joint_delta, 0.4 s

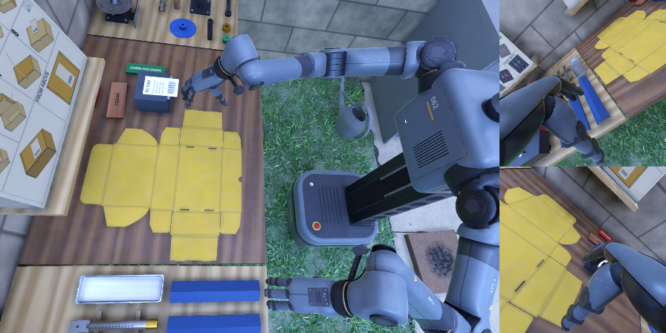R joints 58 25 -29 68 32 -81 32, 750 -160 904, -8 1 -100, 100 -1 -8, 96, tips 17 -13 122, 29 106 123, 6 107 125, -18 107 121. L joints 8 65 10 123 60 -87 28, 523 385 959, -4 -1 -100, -100 1 4, 96, tips 17 13 122, 29 -106 123, 6 -107 125, -18 -107 121. Torso joints 561. Base. Camera 739 359 1636, -16 -38 -91, -99 3 16

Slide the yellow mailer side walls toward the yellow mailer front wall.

R509476482415495569485500t500500500i500500500m500500500r500500500 L683457282363429550523500t500500500 B500500500
